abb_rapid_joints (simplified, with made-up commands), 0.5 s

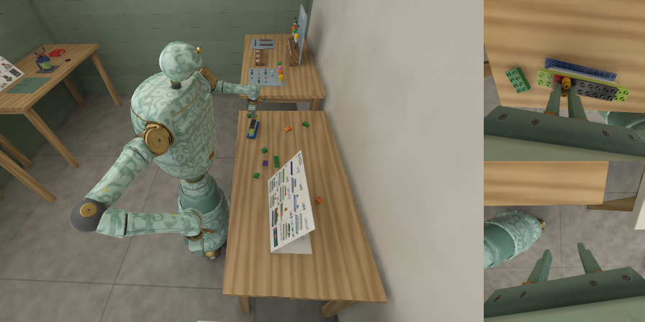R joints 37 96 -62 126 -126 74 166, 282 -432 178, 0 0 -100, 48 -88 1, 50. L joints -36 45 35 105 86 -102 26, 207 556 88, 1 0 -100, 11 -99 0, 14. Torso joints 392. Base. Camera 582 -706 1087, -24 62 -74, 95 32 -3
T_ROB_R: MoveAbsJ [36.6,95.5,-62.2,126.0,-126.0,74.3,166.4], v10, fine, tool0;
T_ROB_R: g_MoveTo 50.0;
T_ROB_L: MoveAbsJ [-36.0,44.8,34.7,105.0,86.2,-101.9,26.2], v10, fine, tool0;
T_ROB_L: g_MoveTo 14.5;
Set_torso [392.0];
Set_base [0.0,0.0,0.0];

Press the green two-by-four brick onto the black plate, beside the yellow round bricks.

T_ROB_L: MoveAbsJ [-36.7,45.1,35.4,105.5,86.9,-102.4,26.6], v10, fine, tool0;
T_ROB_L: g_MoveTo 48.5;
Set_base [-0.1,0.0,0.0];
